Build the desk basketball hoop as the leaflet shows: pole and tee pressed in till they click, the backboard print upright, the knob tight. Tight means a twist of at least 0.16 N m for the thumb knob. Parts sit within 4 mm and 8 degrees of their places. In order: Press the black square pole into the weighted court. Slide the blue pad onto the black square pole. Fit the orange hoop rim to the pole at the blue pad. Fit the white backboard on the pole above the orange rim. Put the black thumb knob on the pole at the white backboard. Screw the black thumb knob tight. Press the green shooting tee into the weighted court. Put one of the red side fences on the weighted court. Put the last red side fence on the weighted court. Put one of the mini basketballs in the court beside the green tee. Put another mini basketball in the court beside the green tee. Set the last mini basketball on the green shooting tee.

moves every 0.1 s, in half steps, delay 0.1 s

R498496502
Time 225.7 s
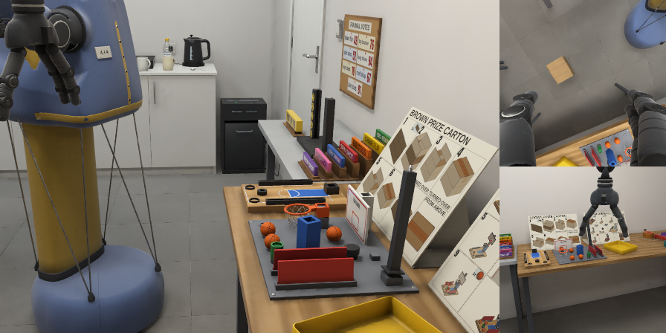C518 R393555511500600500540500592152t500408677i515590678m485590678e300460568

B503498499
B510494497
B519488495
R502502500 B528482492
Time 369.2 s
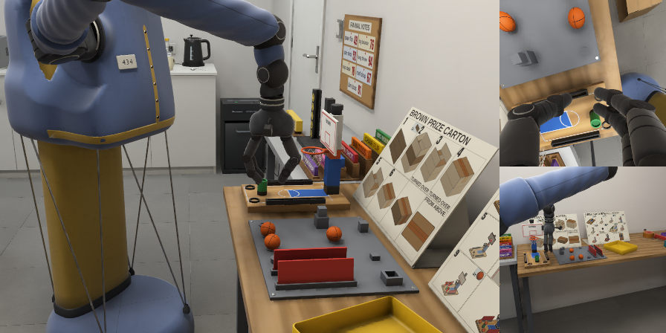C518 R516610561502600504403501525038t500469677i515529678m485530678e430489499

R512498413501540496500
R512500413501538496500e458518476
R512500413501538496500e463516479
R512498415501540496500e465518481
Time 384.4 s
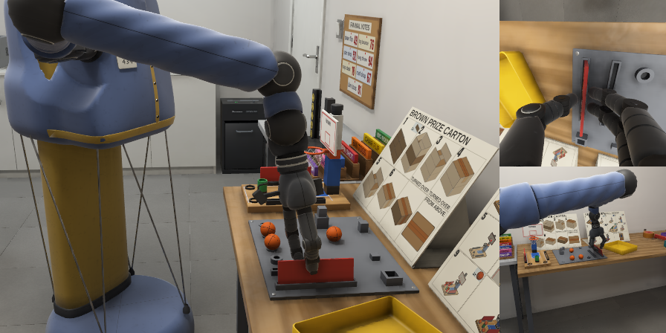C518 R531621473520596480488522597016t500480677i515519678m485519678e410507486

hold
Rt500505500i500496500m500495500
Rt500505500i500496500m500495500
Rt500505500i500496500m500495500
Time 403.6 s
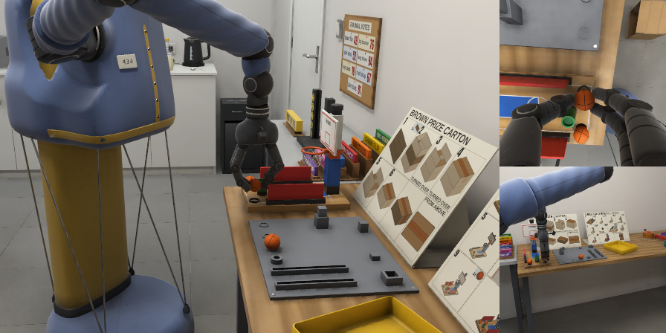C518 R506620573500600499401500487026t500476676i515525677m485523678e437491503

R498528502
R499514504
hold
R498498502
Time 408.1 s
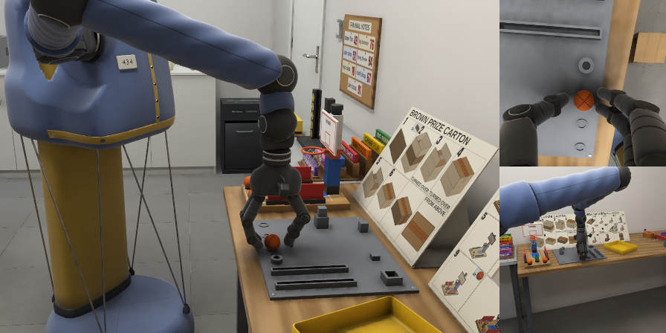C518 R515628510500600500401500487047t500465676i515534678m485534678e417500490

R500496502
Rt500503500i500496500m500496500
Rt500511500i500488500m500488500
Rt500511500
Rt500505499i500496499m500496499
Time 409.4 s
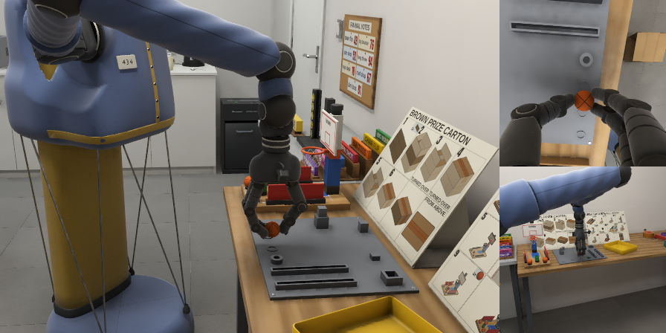C518 R515620514500600500401500487025t500476675i515523677m485524677e416495491

R497454593t500516495i500488496e518478514
R496466600t500515495m500487496e525480517
R494470602i500489496
R494472602t500514495m500488496
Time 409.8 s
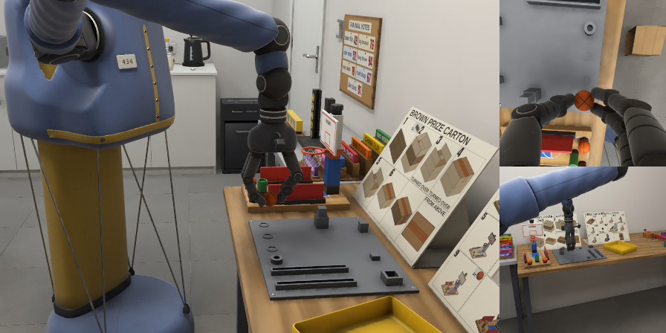C518 R514610533500600500401500487026t500475676i515523677m485524678e419488494

R494478600i500490497
R495484596
R495488592m500489496e537492521
R494492590e540496523
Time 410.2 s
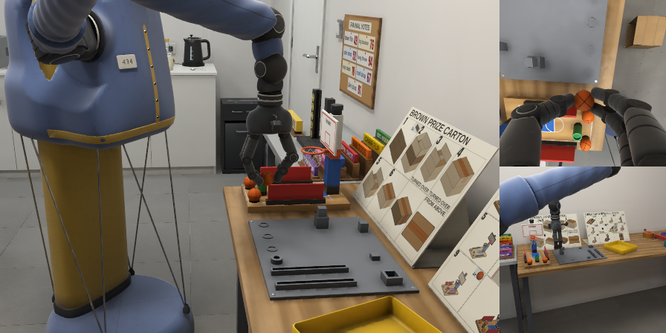C518 R513606554500600499401500487026t500475676i515523677m485524678e427485499

R494496586e537498521
R495502579
R496506575
R496512571
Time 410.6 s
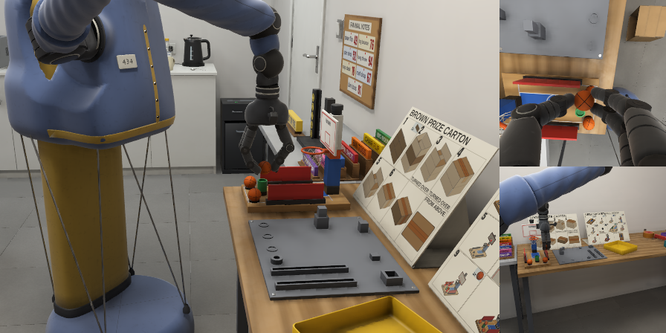C518 R512605572500600500401500487026t500475676i515523677m485524678e436483505

R497516565
R496524545
R497532523
R499530508e508520497
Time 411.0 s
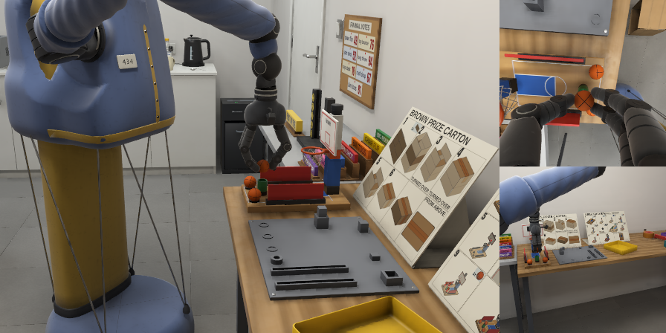C518 R511609585500600500401500487026t500475676i515523677m485524678e445486509

R498526502e506516499
R498514502
hold
hold
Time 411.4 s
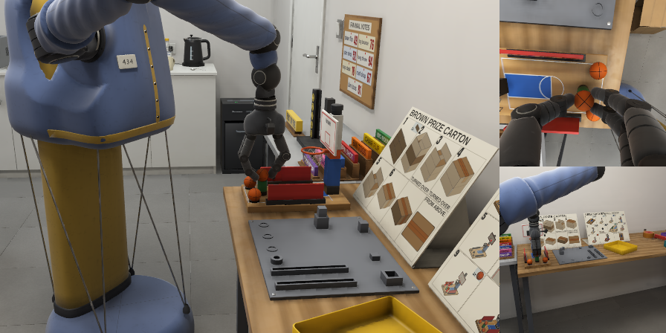C518 R511615586500600500401500487026t500475676i515523677m485524678e447489509

R498496502t500510497i500492498m500491498
R500494502t500503499i500497499m500497499
R500492502t500499500i500501500m500501500
R499486504t500498500i500502500m500502500
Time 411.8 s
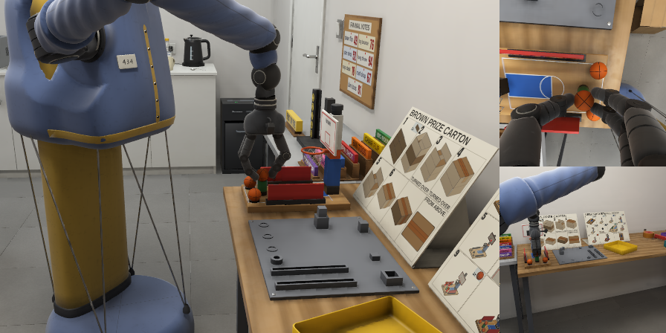C518 R511615586500600500401500487027t500474676i515524678m485524678e447489509

R499470504t500497500i500503500m500503500
R496450503t500496500i500504500m500504500
R482436501t500490500i500510500m500510500
R469428498i500509500e458452492
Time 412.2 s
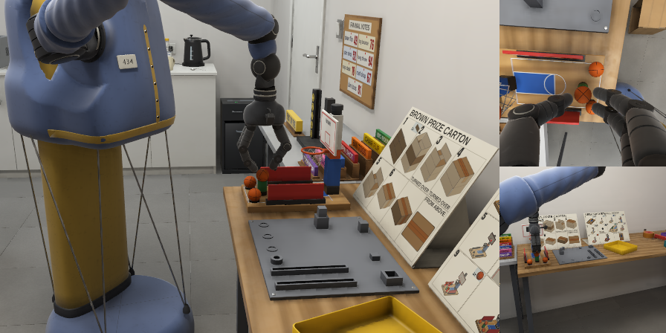C518 R511607586500600500401500487036t500470676i515528678m485529678e445486509

R463424497i500507500e450424501
R459426498e448422505
R466438501e455448498
R476456499e467474495
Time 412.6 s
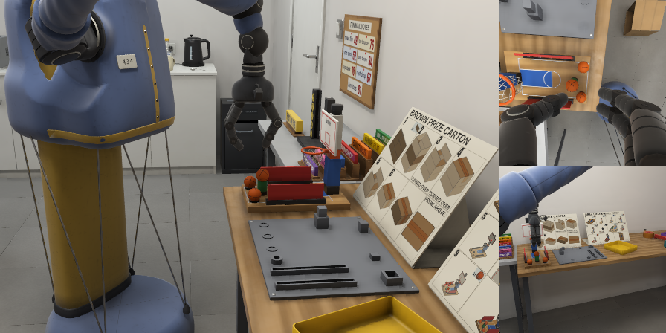C518 R502592585501600500401501487051t500463676i515536678m485536678e434471509

R488478500
hold
R500498502
hold
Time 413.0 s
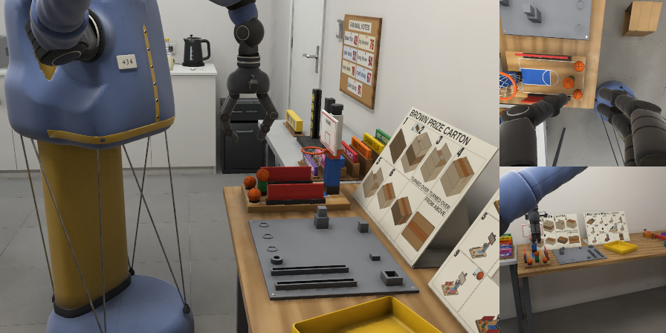C518 R500588584500600500401500487052t500462676i515536678m485536678e430467509

hold
hold
hold
hold
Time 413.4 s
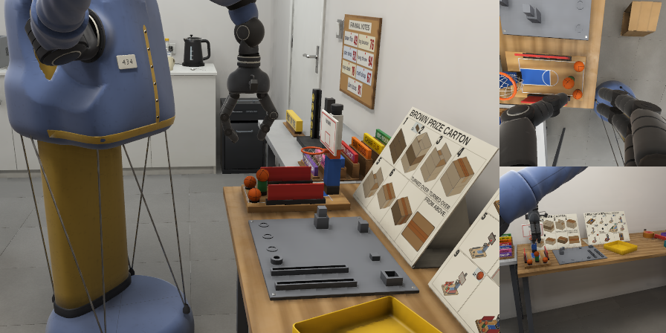C518 R500588584500600500401500487052t500462676i515536678m485536678e430467509

hold
hold
hold
hold
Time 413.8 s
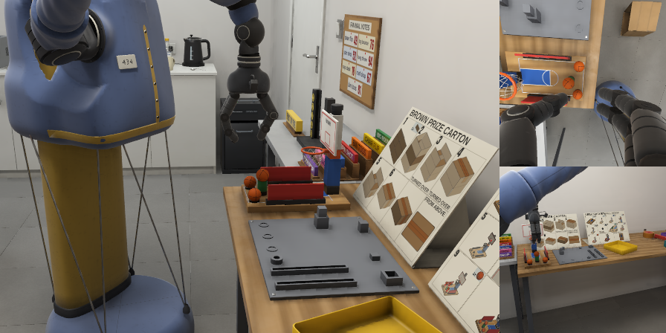C518 R500588584500600500401500487052t500462676i515536678m485536678e430467509

done
